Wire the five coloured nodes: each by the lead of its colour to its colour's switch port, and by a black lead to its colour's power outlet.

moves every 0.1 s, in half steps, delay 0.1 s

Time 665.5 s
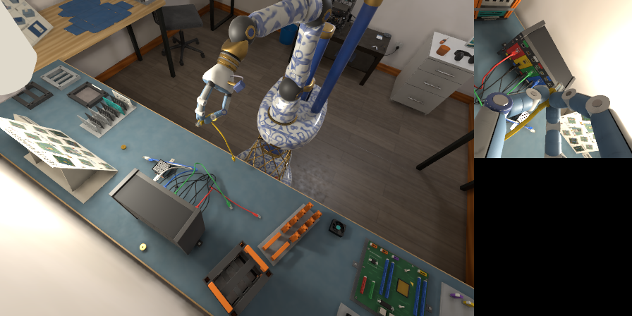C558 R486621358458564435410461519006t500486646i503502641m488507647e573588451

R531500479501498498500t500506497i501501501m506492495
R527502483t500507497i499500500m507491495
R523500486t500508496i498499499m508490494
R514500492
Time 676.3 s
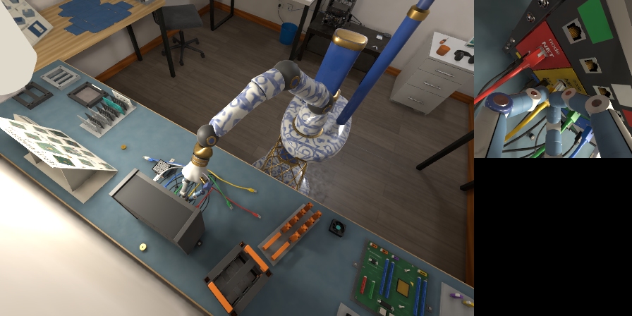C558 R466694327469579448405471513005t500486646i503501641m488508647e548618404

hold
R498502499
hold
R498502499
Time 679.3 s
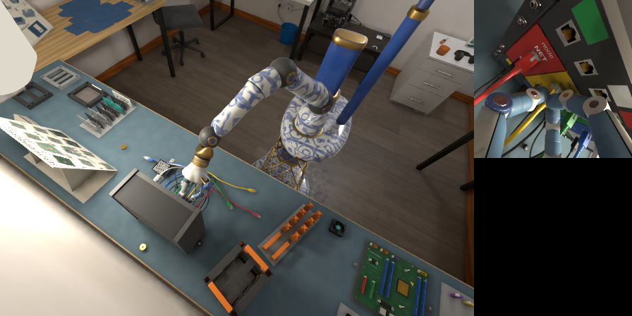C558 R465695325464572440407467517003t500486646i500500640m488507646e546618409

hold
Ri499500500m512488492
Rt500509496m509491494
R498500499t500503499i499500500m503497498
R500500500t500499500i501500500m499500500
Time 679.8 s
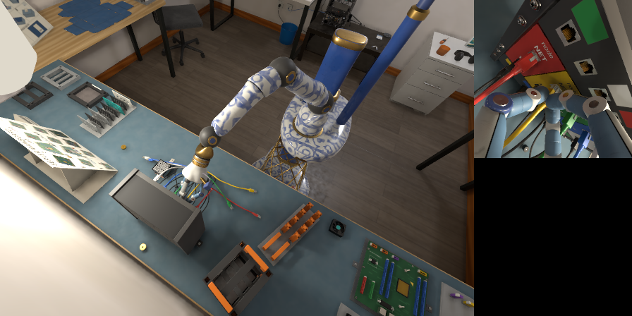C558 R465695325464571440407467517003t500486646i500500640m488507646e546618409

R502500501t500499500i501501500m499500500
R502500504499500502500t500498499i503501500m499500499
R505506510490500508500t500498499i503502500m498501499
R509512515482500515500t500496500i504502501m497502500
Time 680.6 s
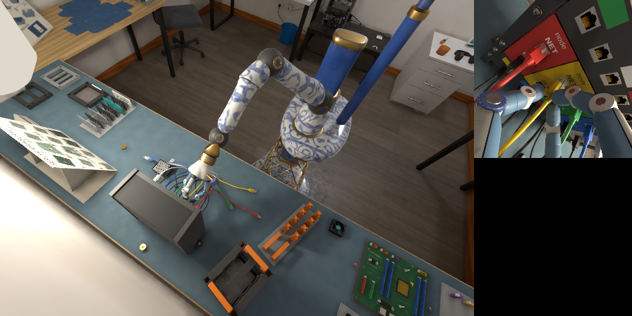C558 R467697328455555429412458523015t500481646i507503642m483510646e537624430

hold
R501502498500500500500t500501500i508505505m502499500
Rt500504501i509505506m503498501
hold
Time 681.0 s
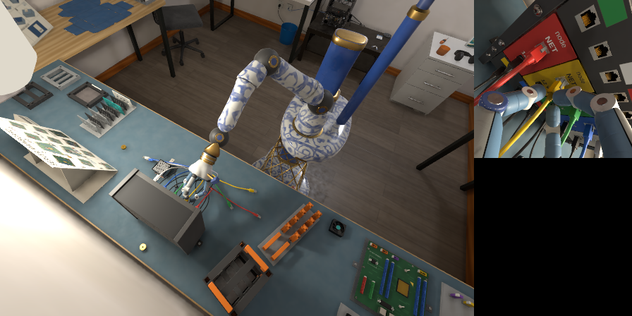C558 R467697328456554429412458523017t500483646i512507645m485509646e536625431

Rt500505500m504498500
Rt500506500m505497500
Rt500506500m505497500
Rt500500499m505497500
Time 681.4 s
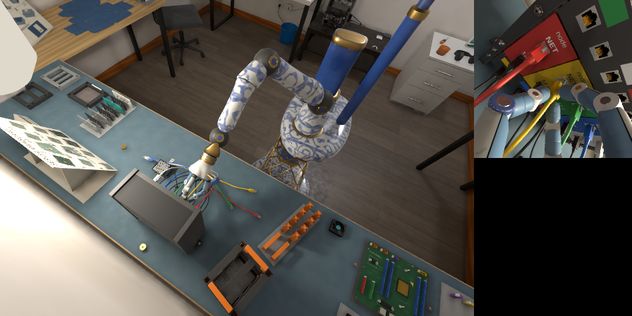C558 R467697328456554428412458522012t500489647i515508647m489506647e536625431

R500498500t500502499i499499500m502499499
Rt500509496i491495496m509494494
Rt500516492i483490490m516490488
Rt500518490i480489487m521487485
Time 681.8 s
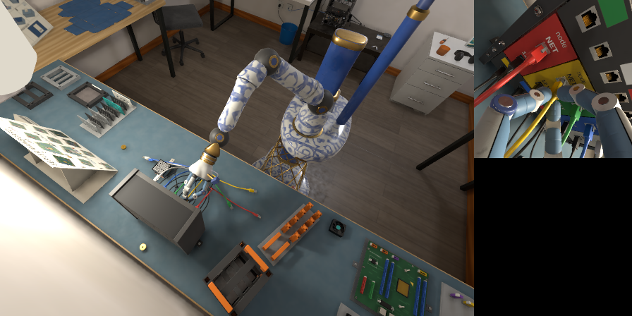C558 R467697328456554428412458522005t500490646i509506644m491506646e536625431

Rt500515492i486492491m518489488
Rt500512494i490494494m514490491
Rt500513493i488493493m516489489
Rt500515492i486492491m519488487
Rt500517490i484491489m521487485
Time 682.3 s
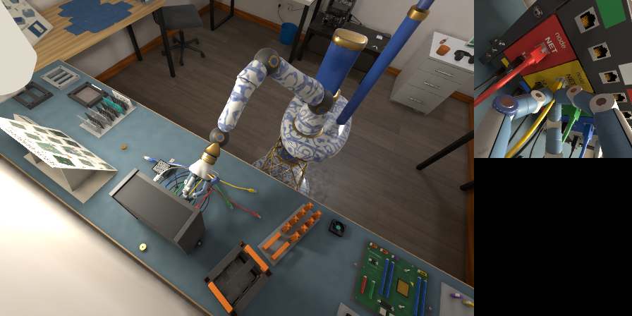C558 R467697328456554428412458523004t500491646i509505644m492507646e536625431

R498498499
R498494499
R498494496
R497496493
R495500490
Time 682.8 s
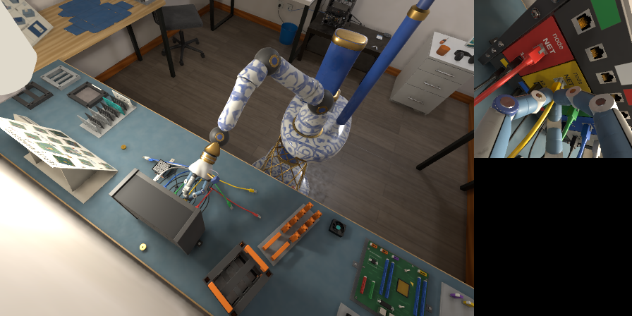C558 R467696328456554428412458522003t500491646i507505643m492507646e537624431

R493502489
R491502485
R489504484
R488504481
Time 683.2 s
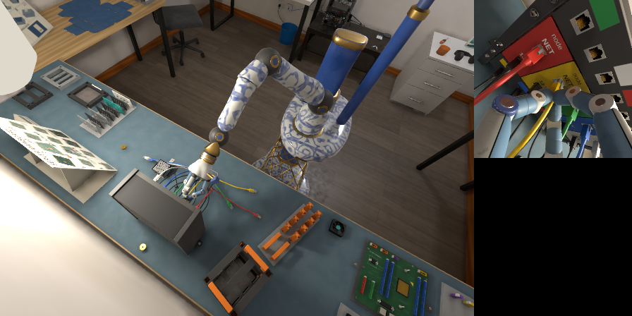C558 R467696327456554429412458522002t500491646i507504643m492506646e536625429

R488504481
R490502482
R491502485t500515492i489493494m518489488
Rt500511495i494496497m513492492
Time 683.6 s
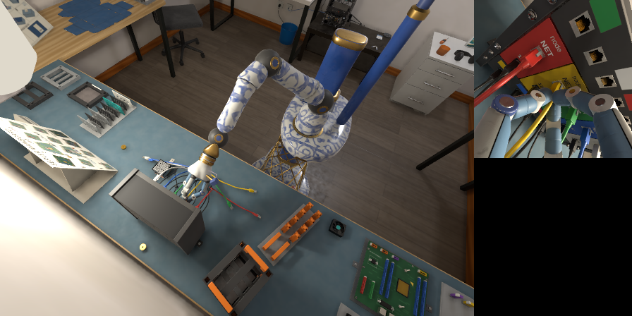C558 R466696326456554428412458522002t500491646i507504642m491506646e536625428

Rt500507497i499499500m508495495
Rt500506498i500500501m507496497
hold
hold
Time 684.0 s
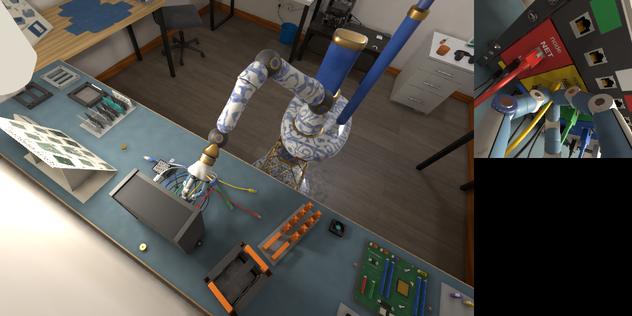C558 R466696326456554429412458522004t500489647i507504643m490505646e536625428

R494498494
R499496502
R501496506m508496496
R502498508t500509496i499499499m509495495
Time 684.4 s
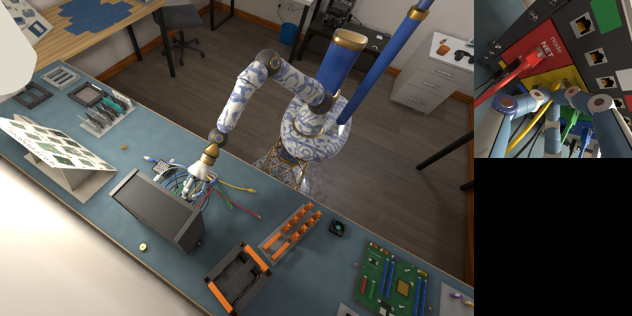C558 R467696326456554429412458522004t500489647i507504644m491505647e537624429

R503498507i497499498m510494494
Rt500510495i496498498m511493494
Rt500510495i495497498m512492493
R500498507t500511494i494496497m513491492
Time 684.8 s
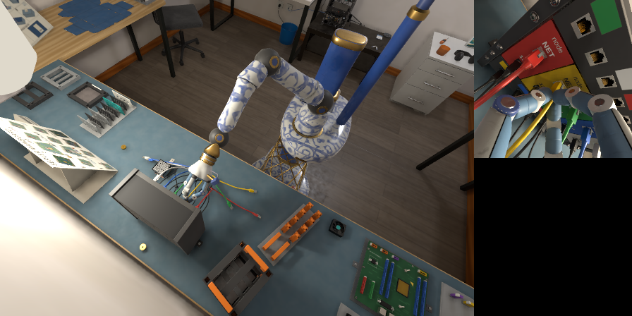C558 R467696327456554428412458522003t500490647i507504644m491506647e536624430

hold
R502498508t500506496i498499498m508494494
R503494511t500496498i505503501m498500498
R509488520t500490499i510506502m492503499
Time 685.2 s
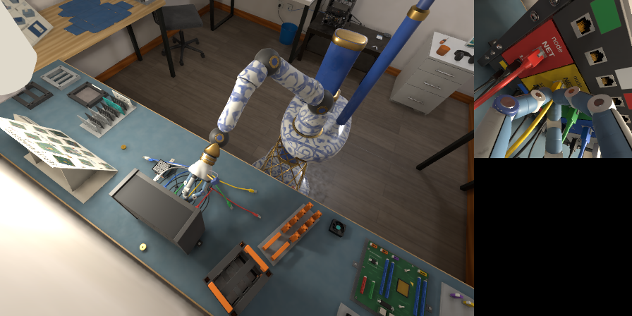C558 R467696327456554428412458522004t500489647i507504643m491507646e537624431

R516480531t500490500i511506503m490504500
R527470544500498500500i507504502
R539464559500494500500m496502501
R558468578500482500500
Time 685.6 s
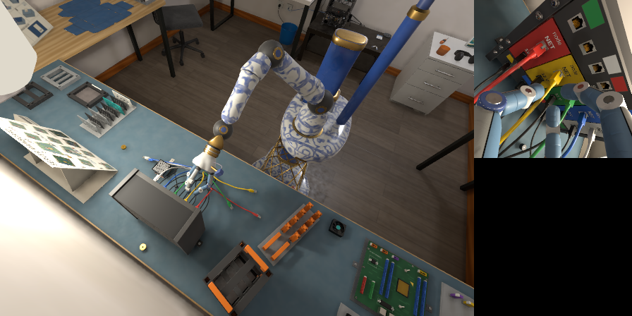C558 R473691336456554428412457521025t500479647i517510646m482510646e541619440

R571482591501470498500
R579498593503456499500
R585514592504446498500t500501500
R584524584504440498500
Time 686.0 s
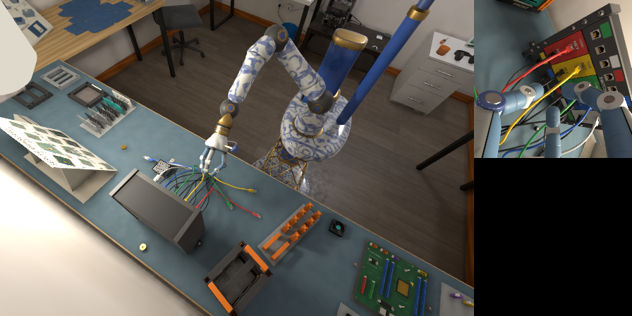C558 R490690355478556420409458495026t500479647i518510646m482510647e547620464

R581530575504438500500
R574536559504436500500
R568538546506434499500
R556538532506436499500
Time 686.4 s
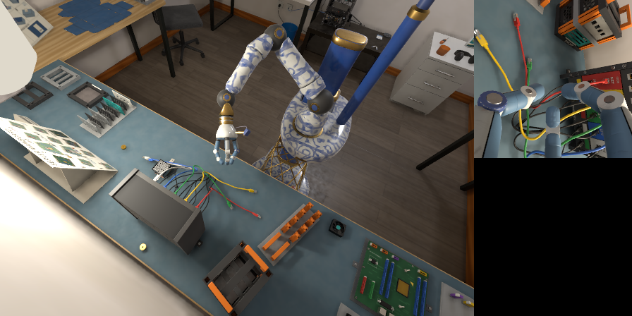C558 R506697368514559420420459456025t500480647i518510646m482510647e547628474

R550538519506436501500
R542540504505436503500
R536540491505434503500
R530542478505434503500
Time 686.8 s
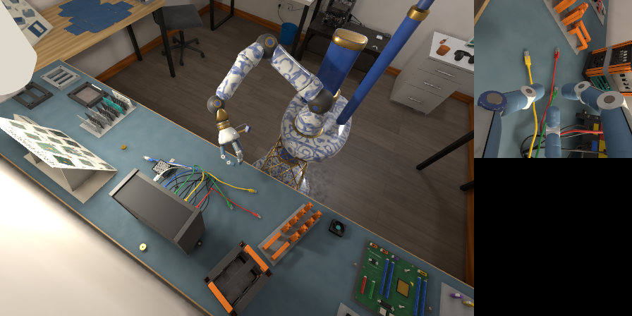C558 R516705371546562436449460424025t500480647i518510646m482510647e537636467

R524542468505436503500
R521542459505438503500
R518544452504438505500
R515546448503440507500
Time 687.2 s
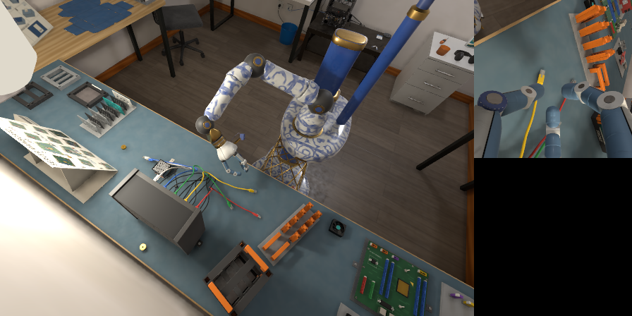C558 R521713364568564465489461408025t500480647i518510646m482510647e526647446

R514548447501444506500
R512544453502456504500
R513540463502466504500
R513534475501478503500
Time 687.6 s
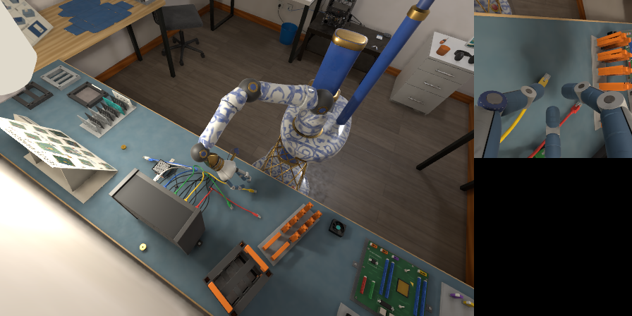C558 R523723355574566490521463410025t500480647i518510646m482510647e524657423

R511526486499488502500
R506514494e499514494
hold
hold
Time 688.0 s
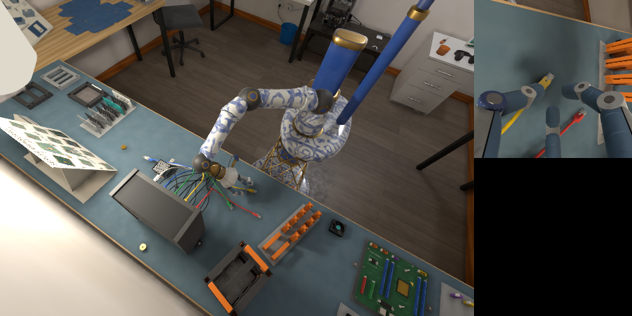C558 R525726353574567494526463411025t500480647i518510646m482510647e524660420

hold
R503502502495500504500m501500500
R510504504490502508500
R516508505484502511500
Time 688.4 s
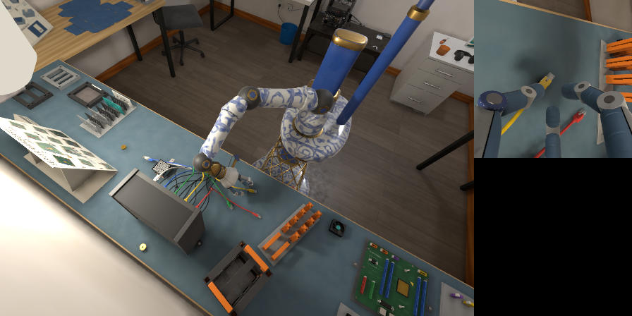C558 R525727353573568492527461412025t500480647i518510646m482510647e523660421

R520512505480502514500
R523514505477502514500
R525516506477502514500
R521520504481500512500
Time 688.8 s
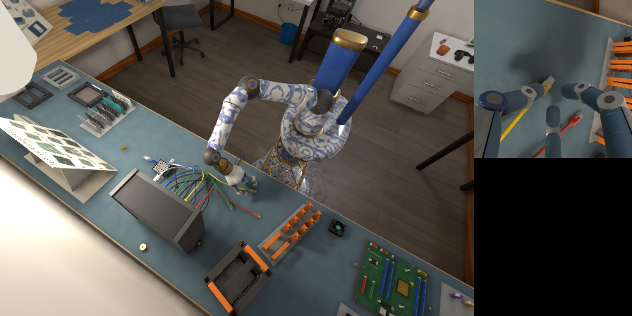C558 R530730354565573480531450419025t500480647i518510646m483510647e523655434

R517520499486500508500
R509518496492500505500
R502516497
R501510498
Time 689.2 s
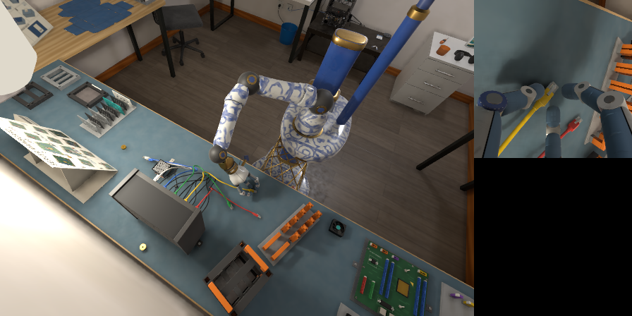C558 R532734353562574475533446422024t500480646i518510646m483510647e523656437

hold
hold
Rt500503501i496498500m505497500
hold
Rt500504500i496498500
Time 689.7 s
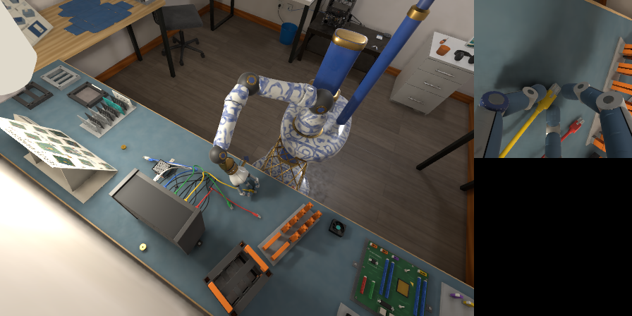C558 R532735353562574475533447422018t500484647i515509647m486509647e523656437

Rt500501500i496498500m501499500
Rt500504498i495497498m506496497
Rt500508496i491494494m512492493
Rt500507497i494496496m510494495
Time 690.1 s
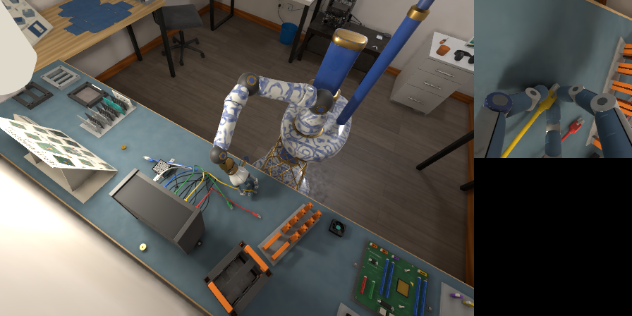C558 R533735353562574475533446422010t500486646i509505644m488508646e523656437

Rt500506498i498499499m507494497
Rt500505498m505493497
hold
Rm505492496
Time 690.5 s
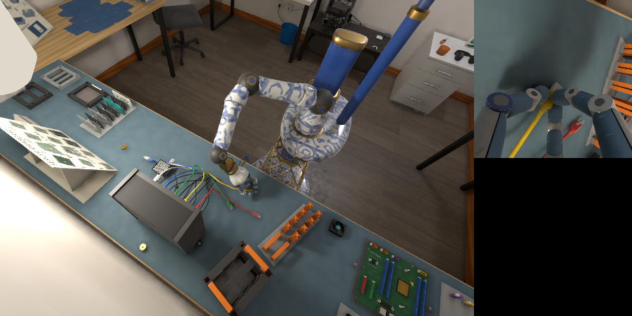C558 R533735353562574475533446422008t500486646i507504643m489509647e523656437

hold
hold
R499486502500502500500
R496472507500506500500
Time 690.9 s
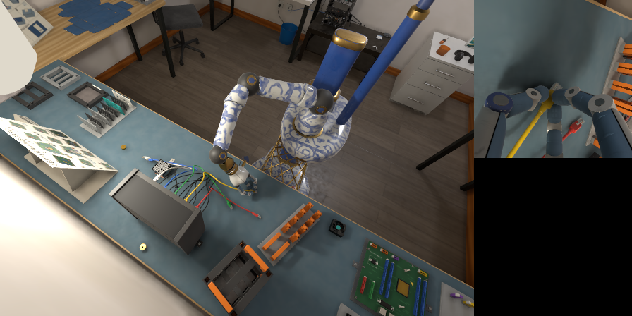C558 R532734353562574475533446422008t500486646i507504643m489509647e523655438

R491456515503512499500m504491496
R482446522504518498500e512466538
R474434531505528496500e518458551
R468430537508536495500t500506497i499500499m506492495e524450557
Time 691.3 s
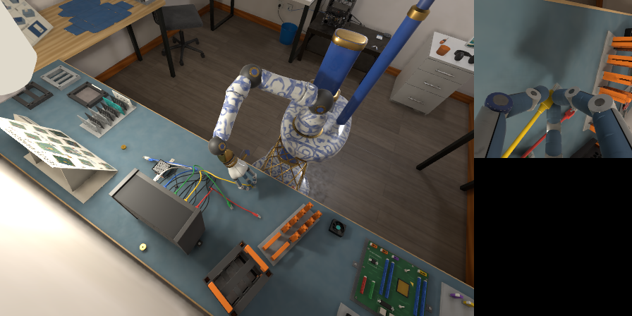C558 R529723358559574468521448417009t500486646i507504643m488508647e526648445

R462426540509540494500t500505498i500501500m506492496
R458428538507540493500
R455434536508542491500t500506497i500499500
R454438533508542491500t500508497i498498499m508491495
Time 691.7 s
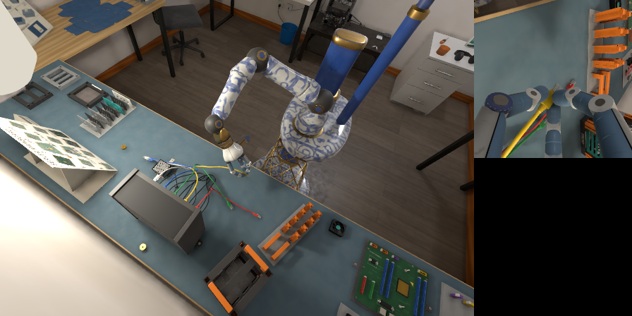C558 R520708365551574456493453412009t500486646i506504643m488508647e533636456

R452442529505542491500t500506497i500499500m506492496
R449446525504542490500t500505498i501501501m505492496
R447448521505542489500
R445452518505542489500
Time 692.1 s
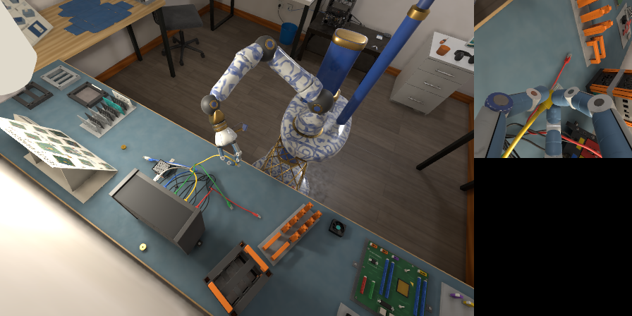C558 R510697371540573445463458417008t500486646i506504643m488508647e539629461

R442454514504544490500
R440458510502544489500
R436462505502542489500
R434466500501542491500
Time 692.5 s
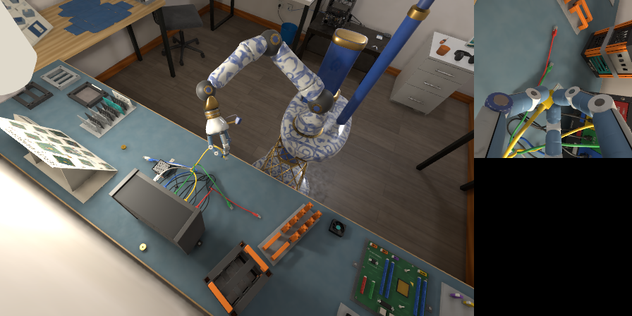C558 R496688373527572436436464432009t500486646i507504643m488508647e542624461

R433470494499542490500t500506497i499499499m506491495e501496491
R431472490499544490500e496500488
R425476485499544490500
R425480480499544490500t500507497i498499499m508490495
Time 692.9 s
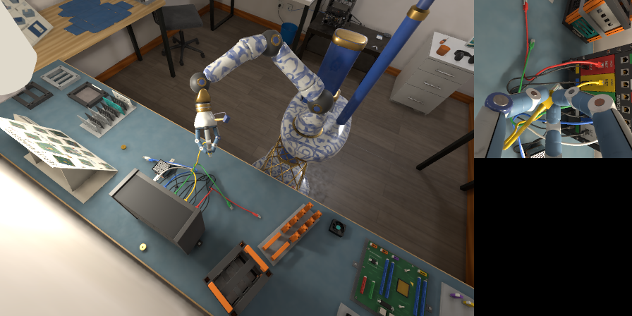C558 R481682370511571430416469456008t500486646i506504643m488508646e541624458

R422482478496544491500t500509496i497498498m510489494
R418486473496544491500t500510495i495497497m511489492
R416488469496544491500t500511495i495497497m514488491
R414492464495542492500t500512494i495497496m516487489
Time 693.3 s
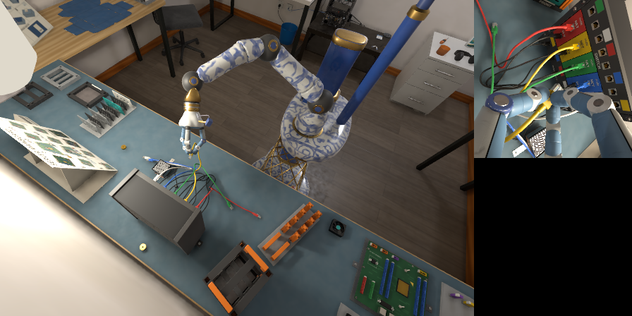C558 R464678365494569428404475485006t500487646i504502641m487507647e538625450

R414496461494542494500i496498497
R417500459494540494500i497498498
R426500460494536494500i498499499m516486489
R437504461495530497500
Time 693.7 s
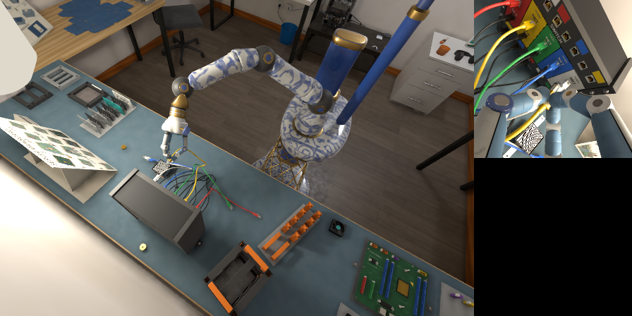C558 R446677357477567429403481513005t500487646i503502640m487507647e533630438

R447506468497524498500
R458508472498518499500
R470510477498512499500
R482508484499506502500
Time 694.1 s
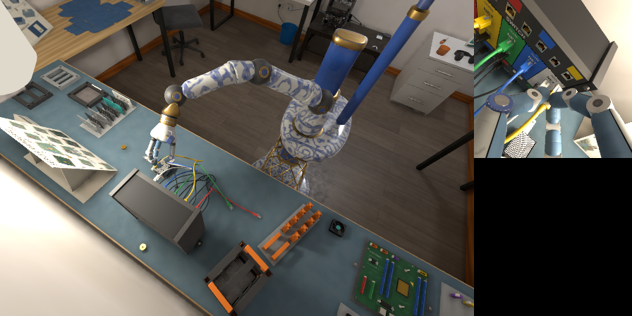C558 R437678351469566431405483526005t500487646i503502640m487507647e530637428

R491506492499504502500t500507497i503502503m511488492
hold
hold
Rt500508496i500501500
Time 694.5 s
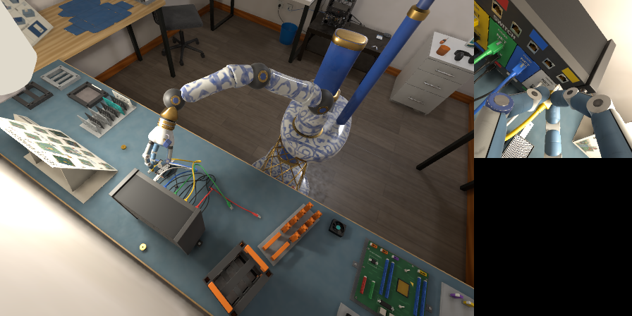C558 R435679350467565431406482528007t500487646i505503643m487507647e529637427

Rt500505497i501501500m507493495
R499500497502498501500
R497500493509492508500t500505498
R495504490516486512500
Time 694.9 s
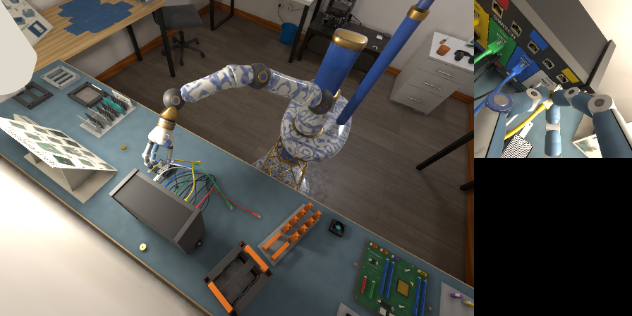C558 R435679349467566432405480525008t500486646i506504643m487507647e529638426

R494504487518486513500
R495504490514490511500
R495500492509494508500
R497500493
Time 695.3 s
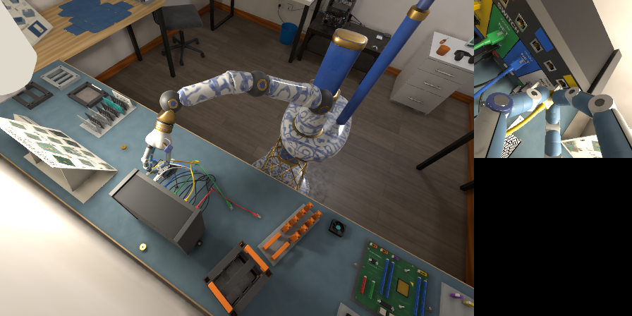C558 R434680347467570437406470515008t500486646i506504643m487507647e529642419

R498502496
hold
hold
hold
R502498504
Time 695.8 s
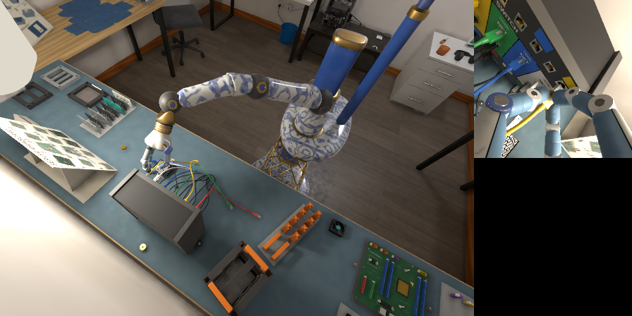C558 R433680347467570437406470515008t500486646i506504643m487507647e528643418

R504498505
R504498505
hold
hold
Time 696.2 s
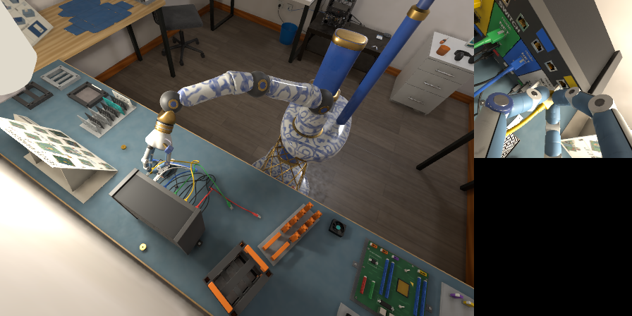C558 R434680348467570437406470515008t500486646i506504643m487507647e529641420

R500500500
hold
R503500499 B500499500
R507500497 B500497500
R511498493m509493495 B499494500
R513498489 B499491500
